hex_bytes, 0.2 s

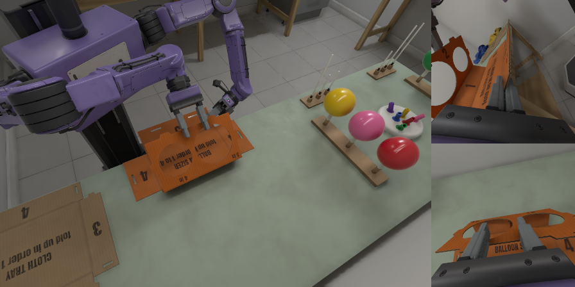R -40 536 424, 37 63 -69, -88 0 -48, 53. L -16 691 597, -71 16 -69, -24 86 44, 6. Base. Camera 714, 3 82 57, 100 -3 0

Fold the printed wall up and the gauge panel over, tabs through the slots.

6BE7EF7D380075D7716E17F87BE80475E80F664F5B800800800
